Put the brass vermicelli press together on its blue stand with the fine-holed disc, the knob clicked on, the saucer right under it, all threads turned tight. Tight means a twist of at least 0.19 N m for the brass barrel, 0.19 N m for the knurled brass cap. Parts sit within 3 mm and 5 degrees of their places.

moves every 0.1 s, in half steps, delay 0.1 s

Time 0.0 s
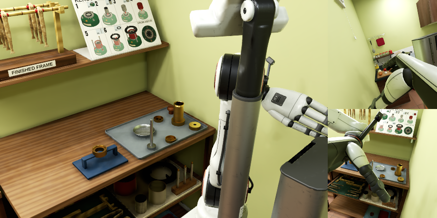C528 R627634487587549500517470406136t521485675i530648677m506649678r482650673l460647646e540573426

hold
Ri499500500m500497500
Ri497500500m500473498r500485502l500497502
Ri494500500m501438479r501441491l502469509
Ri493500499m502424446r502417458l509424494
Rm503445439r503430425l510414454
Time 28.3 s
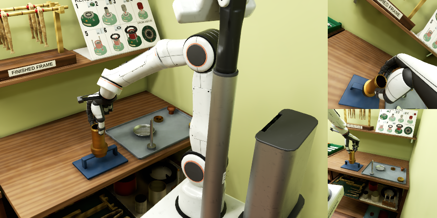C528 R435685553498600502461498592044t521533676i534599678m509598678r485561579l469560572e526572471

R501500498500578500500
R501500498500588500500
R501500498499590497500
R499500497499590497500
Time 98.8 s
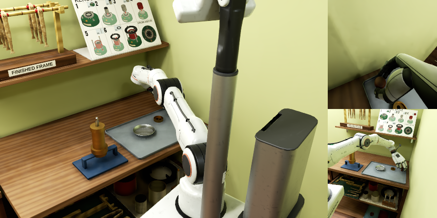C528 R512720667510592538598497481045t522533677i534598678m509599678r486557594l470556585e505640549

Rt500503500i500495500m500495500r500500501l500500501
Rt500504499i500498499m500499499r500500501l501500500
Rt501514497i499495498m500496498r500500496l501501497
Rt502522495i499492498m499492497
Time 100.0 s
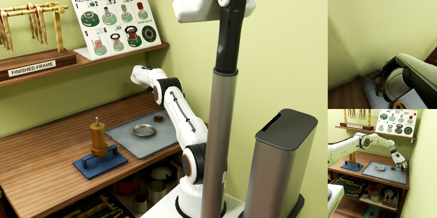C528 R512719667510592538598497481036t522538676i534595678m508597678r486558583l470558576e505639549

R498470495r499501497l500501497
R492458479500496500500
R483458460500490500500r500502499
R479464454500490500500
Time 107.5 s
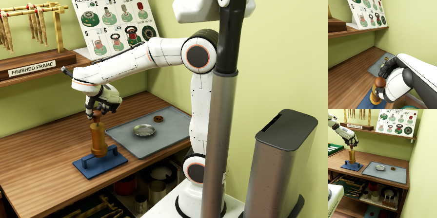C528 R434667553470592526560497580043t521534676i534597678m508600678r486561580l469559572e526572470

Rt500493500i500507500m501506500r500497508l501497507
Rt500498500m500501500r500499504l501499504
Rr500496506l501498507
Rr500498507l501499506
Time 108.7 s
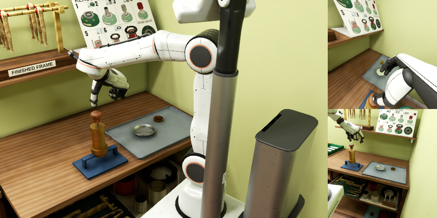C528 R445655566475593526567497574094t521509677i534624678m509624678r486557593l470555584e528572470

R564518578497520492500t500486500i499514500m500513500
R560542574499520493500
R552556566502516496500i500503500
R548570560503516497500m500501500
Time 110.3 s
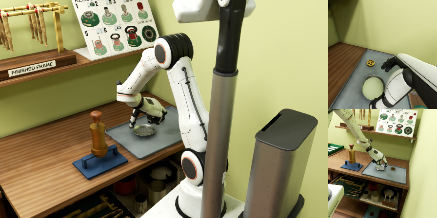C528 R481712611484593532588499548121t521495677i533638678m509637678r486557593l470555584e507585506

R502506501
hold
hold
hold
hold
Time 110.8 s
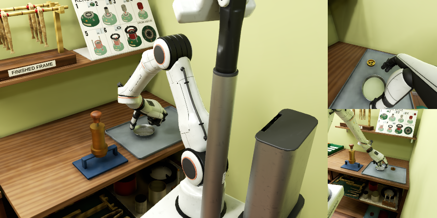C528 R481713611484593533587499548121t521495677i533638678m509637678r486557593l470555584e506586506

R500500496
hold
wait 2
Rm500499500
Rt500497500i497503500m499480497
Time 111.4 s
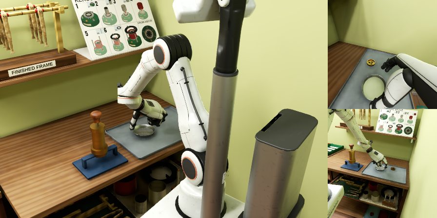C528 R481713611484593533587499548121t521495677i533638678m509637678r486557593l470555584e506586506

Rt500494500i492507500m498444475
Rt500491499i490509499m499435448
Rt501493498i492506498m501452435
hold
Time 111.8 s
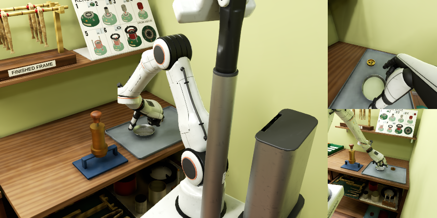C528 R481713611484593533587499548100t521486676i523647677m507567626r486557593l470555584e506586506

hold
Rt500499500m501499495
hold
hold
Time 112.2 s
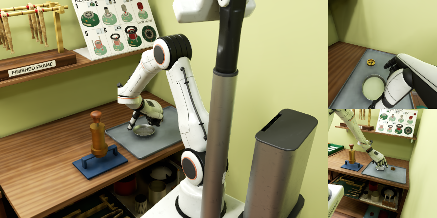C528 R481713611484593533587499548100t522484675i522648676m509562606r486557593l470555584e506586506

hold
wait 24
R497518507t500510502i500489502
R492538514
R492544514500502500500i499492501
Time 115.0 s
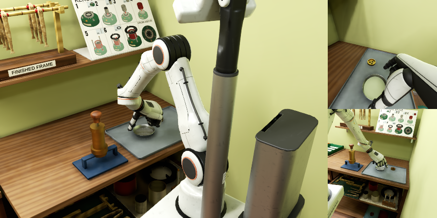C528 R480717612484593532588499548087t522492677i522639678m509562606r486557593l470555584e504588510

R493534512i499498500m500500499
R494526508t500505501i500494501m500500496r500501498l500501498
R498518506t500502500i500496500m500500499r500501500l500500501
R499508502t500502499i500496499m500500501r500500501l500500501
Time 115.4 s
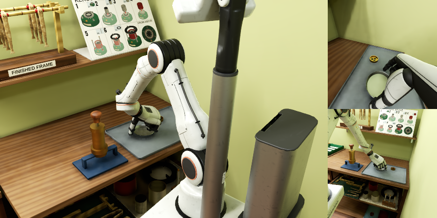C528 R478724615484593533588499548079t522497678i521633679m509562603r486557592l470556583e501592514

Ri500499499
Rt500502499
Rt500505500i500497500
Rt500506500i500493500
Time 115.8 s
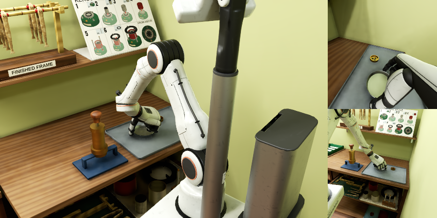C528 R478724615484593533588499548076t522500676i521631678m509562605r486557594l470556585e501592514

Rt500506500
Rt500505500i500493500
Rt500503501i500496501r500500499
Rt500507501i501492501m500500497r500501497l501500497
Rt500512501i501489501m500499495r500500496l501501496
Rr500500496
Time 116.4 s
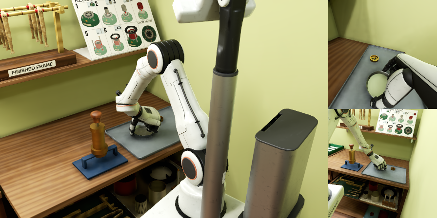C528 R478724615484593533588499548070t522503677i522626678m509562604r486557592l470556583e501592514

Ri500490500m500500495r500500496l501501496
Rm500500495r500500496
Rr500501496l501501497
Rm500500496r500501496l500501497
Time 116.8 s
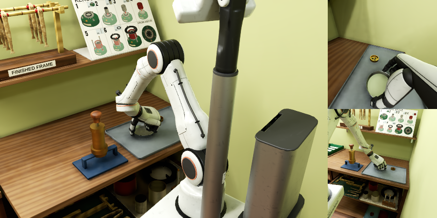C528 R478724615484593533588499548069t521504677i521626678m509562597r486557587l470557578e501592514

Rm500500496r500501496l500501497
R503496499
R501488498m500501496r499501496l500501497
R501476498
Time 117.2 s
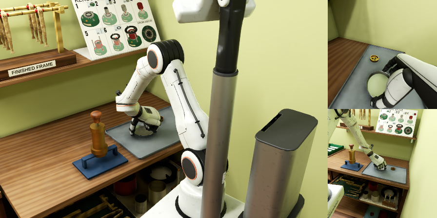C528 R478724615484593533588499548069t521504677i521626678m509562593r486558583l470558575e501592514

R501464498
R502456496m500501498r500502499l500501499
R503456493
R502464490
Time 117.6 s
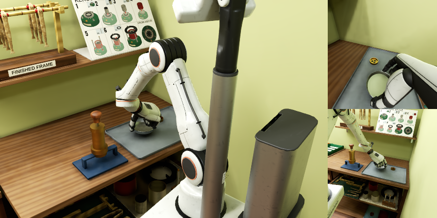C528 R478716615484593533588499548070t521504677i521626678m509563589r486560580l469560573e504588510

R501478492
hold
hold
R502482486499498502500
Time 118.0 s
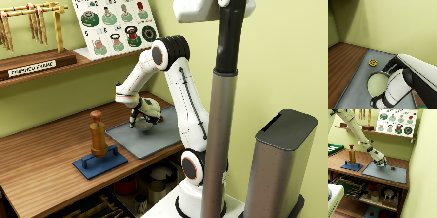C528 R478713613484593533588499548070t521504677i521626678m509564589r486560580l469560572e505587508

R504464465499496502500
R503454438500496500500
R500456415
R496460404500496500500
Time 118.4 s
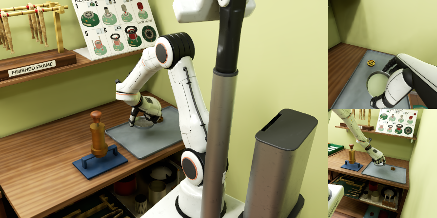C528 R479705604483593532587499550070t521504677i521626678m509564589r486560580l469560572e510580497

R493468399
R489472395498496499500
R482476396498494499500
R477478396
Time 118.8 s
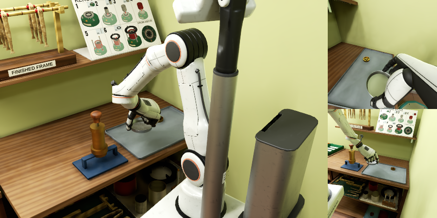C528 R476698582482593533585498552070t521504677i521626678m509564589r486560580l469560572e518574481

R475482398497496501500
R469484400496494500500
R465486400496492500500
R460492402497492501500
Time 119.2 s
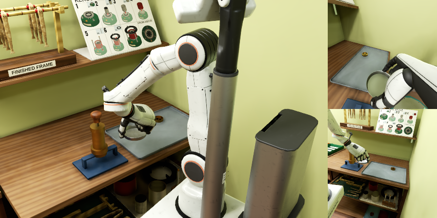C528 R470694560481593532583498555070t521504677i521626678m509564589r486560580l469560572e525573472

R459500404497492501500
R452516410496492500500
R451536418496490500500
R454562441497490501500
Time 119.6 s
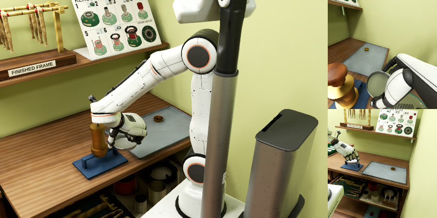C528 R460696540479593532580497560070t521504677i521626678m509564589r486560580l469560572e523573470

R460582466497492501500
R467584490496494500500t501511500r499501499
R475572509
R481552518497496501500
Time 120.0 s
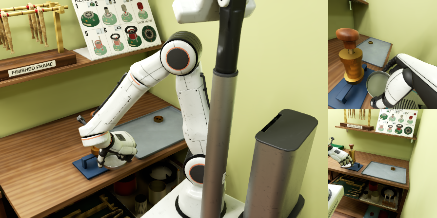C528 R452712534479593530577497563070t521504677i521626678m509564589r486561579l469560572e505577474

R486532518
R493514510
R498504504
hold
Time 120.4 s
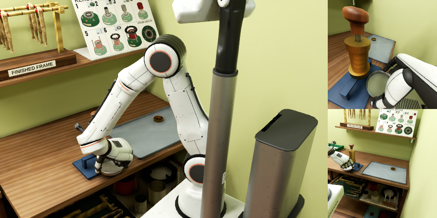C528 R449718537478593529576498565070t522504676i521626678m509564589r485561579l469560572e501578476

hold
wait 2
R501498503
hold
hold
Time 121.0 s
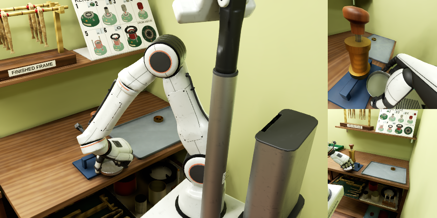C528 R449718537478593529576498565070t522504676i521626678m509564589r485561579l469560572e501578476

hold
R490500513
R477504527500502500500
R470506535
R471506533
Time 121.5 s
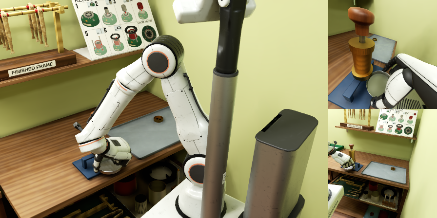C528 R446719541478593529577498564070t522504676i521626678m509564589r485561579l469560572e497580479

R477506527
R484506521
R489506515
R493504512502500501500t501508501i500492501
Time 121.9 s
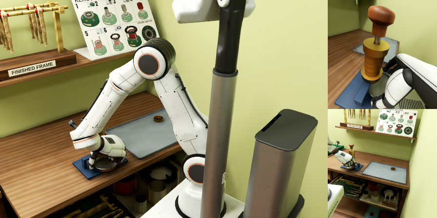C528 R441721547478593529577498564070t522504676i521626678m509564589r485561579l469560572e492583482

R498502506t500503500i500497500
Rt500499500i500501500
Rt500499500i500501500
Rt500498500i500502500
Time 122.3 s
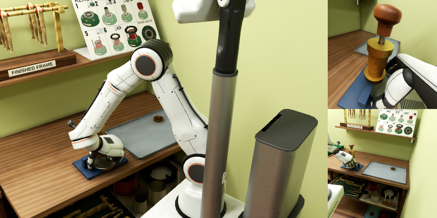C528 R440721548478593529577498564073t522501676i521628678m509564589r485561579l469560572e492583482

Rt500498500i500502500
Rt500495500i500506500m500499503r500499502l500499502
Rt500497500m500499508l500500504
Rm500497510r500497508l500498505
Rt500501500m500499510r500498506l502497508
Rm500500508
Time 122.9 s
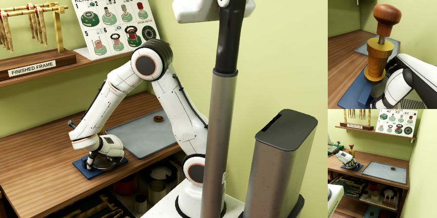C528 R440721548478593529577498564078t522498676i521634678m509561598r486558585l468558577e492583482

Rm500501506r500500503l501499503
Rr500500503l500500502
Rr500500503l500500502
Rr500500503
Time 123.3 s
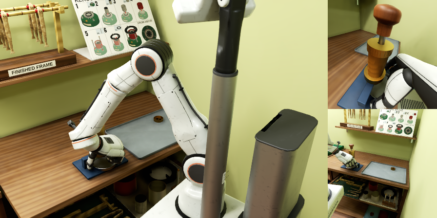C528 R440721548478593529577498564078t522498676i521634678m509562605r486558590l469556582e492583482

R503500499r500500503l501499501
R508500492r500500503l501499501
R516498483t500502500
R521498476t500506501i501496501m500500499r500499500
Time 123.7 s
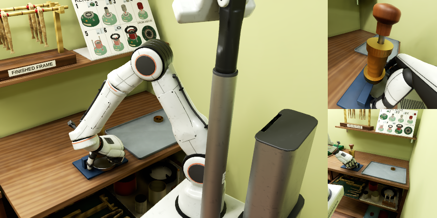C528 R441721547478593529577498564078t522499676i521634678m509562605r486558593l470555584e493583481

R524500474t500503500i501498500m500500501r500500501
R523500473t500505500i500496500
R519498476t500504500i500495500m500500501
R516500483t500505500
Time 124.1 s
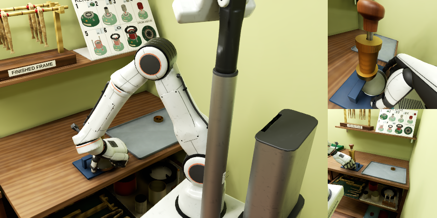C528 R446721541478593530577498564070t522504677i521630678m509562606r486557594l470555584e495581478

R511500490t500505500i500496500
R507500494i500497500
Rt500503500i500497500
Rt500501500i500499500
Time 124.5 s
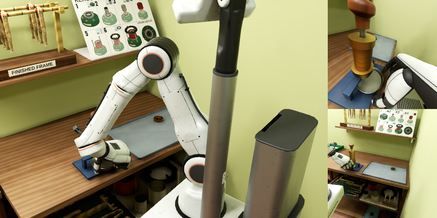C528 R447721539478593530577498564062t522510677i522624678m509562606r486557594l470555584e496581478

Rt500505500i500496500m500500497r500500498l500500498
Rm500500499r500499500l501500500
Rt500504500i500496500l500500501
R502498501499500502500t500504500i500496500r500500501
Rm500500501
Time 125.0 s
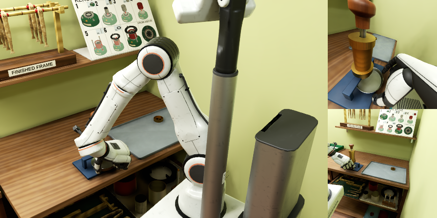C528 R447721539478593529577498564055t522514677i522620678m509562605r486557594l470555585e496580478

Rt500501500i500499500
Rt500505500i500496500m500500499r500500498l501500498
Rt500501500i500499500m499500500r500500499l501500500
Rt500505500i500495500m500500499r500500498l501500499
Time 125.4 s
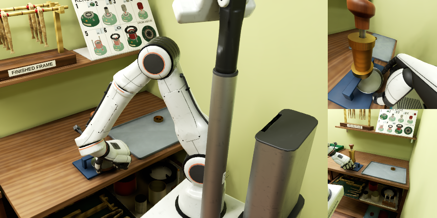C528 R447721539478593529577499564049t522519677i522616678m509562605r486557593l470555584e496580478

Rt500498500i500501500m500500501r500500501l500500501
hold
hold
R493500510
R485500520
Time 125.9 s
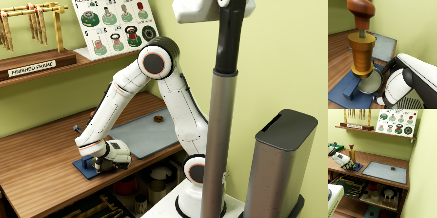C528 R447721540477593529577499564050t522517677i522616678m509562605r486557594l470555585e496581478

R482500523
R484498521
R488498517
R490498513
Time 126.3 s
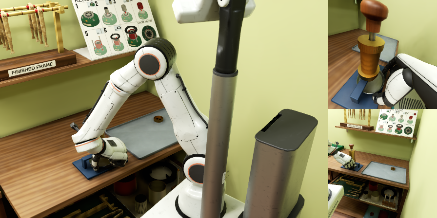C528 R443722544478593529577499564051t522517677i522616678m509562605r486557594l470555585e493582480

R492498509
R495498507
hold
hold
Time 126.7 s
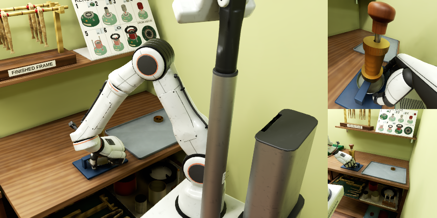C528 R441721546478593529577499564051t522517677i522616678m509562605r486557594l470555585e493583481

hold
R511498490t500494500i500505500
R523494477t500488500i500511500
R533484464t500484500i500515500
R538470458t500483500i500517500
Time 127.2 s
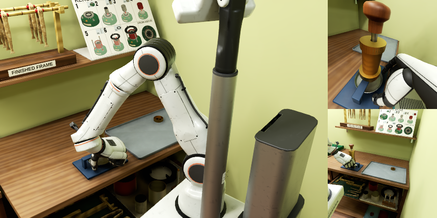C528 R444721542477593529577498564063t522509677i522625679m509562605r486557594l470555585e496581478

R537446459t500483500i500517499
R533426464t500484498i500515497
R524414474t500490498i500509498
R515414485
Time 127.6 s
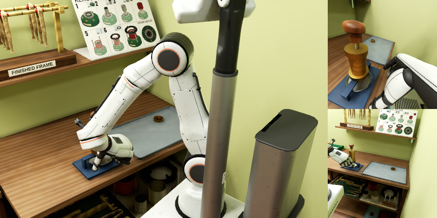C528 R452708534477593530577499564095t521487676i521646677m509562606r486557594l470555585e513574472

R507428494
R503448499
R500474500
hold
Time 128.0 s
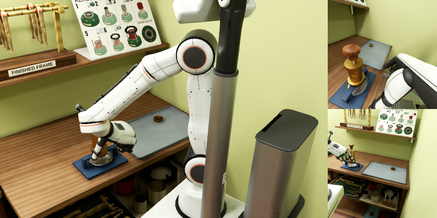C528 R453694532477593529577499564099t522485675i521649676m509562605r486557594l470555585e523573469

hold
hold
hold
hold
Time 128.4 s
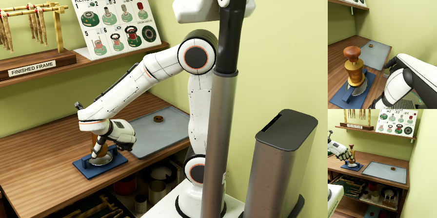C528 R453694532478593529577499564099t522485675i521649676m509562606r486557594l470555585e523573469

hold
R502498501
hold
hold
